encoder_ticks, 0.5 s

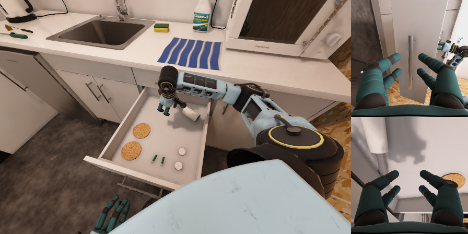R joints 55 48 -59 111 -122 97 118, 485 -204 113, 21 -7 -98, -42 90 -15, 41, tips 19 -29 131, 19 29 131, -19 29 131, -19 -29 131. L joints 35 84 -128 137 -103 -48 -55, 211 137 51, 67 -67 -31, 22 -22 95, 34, tips 18 25 131, 19 -25 131, -19 -25 131, -19 25 131. Torso joints 515. Camera 116 -36 584, 52 -29 -81, -49 -87 0
2677,2589,1378,3313,657,3156,3386,41,19,-29,131,19,29,131,-19,29,131,-19,-29,131,2446,3003,595,3607,873,1498,1427,34,18,25,131,19,-25,131,-19,-25,131,-19,25,131,515

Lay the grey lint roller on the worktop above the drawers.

2723,2513,1238,3191,473,3217,3434,41,19,-29,131,19,28,131,-19,28,131,-19,-28,131,2447,3004,594,3608,872,1499,1427,34,18,25,131,19,-25,131,-19,-25,131,-19,25,131,514
